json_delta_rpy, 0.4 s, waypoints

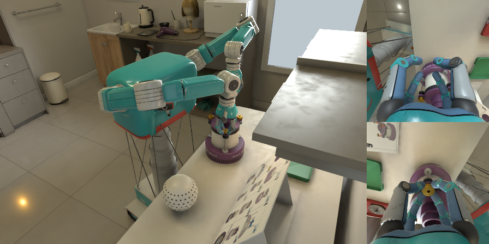R 468 -31 172, -1 1 -100, -95 30 1, 20, tips 0 -17 123, 18 0 124, 0 17 123, -15 0 123. L 342 202 204, 1 -1 -100, 54 84 0, 33, tips 0 23 123, 23 0 123, 0 -23 123, -23 0 123. Base. Camera 945 -754 783, -59 59 -55, 74 67 -6

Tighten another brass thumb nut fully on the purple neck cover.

{"right": {"position": {"x": -1.0, "y": -4.1, "z": 44.4}, "rotation": {"roll": 0.0, "pitch": 0.0, "yaw": -0.2}, "grip": 0.24, "thumb": {"thumb_x": 0.0, "thumb_y": -5.4, "thumb_z": -0.6}, "index": {"index_x": 4.2, "index_y": 0.0, "index_z": -0.9}, "middle": {"middle_x": 0.0, "middle_y": 5.4, "middle_z": -0.6}, "ring": {"ring_x": -6.0, "ring_y": 0.0, "ring_z": -0.5}}, "left": {"position": {"x": -0.8, "y": -0.2, "z": 0.3}, "rotation": {"roll": 0.0, "pitch": 0.0, "yaw": -0.9}, "thumb": {"thumb_x": 0.0, "thumb_y": -0.7, "thumb_z": 0.0}, "index": {"index_x": 0.3, "index_y": 0.0, "index_z": 0.0}, "middle": {"middle_x": 0.0, "middle_y": -0.3, "middle_z": 0.0}}}
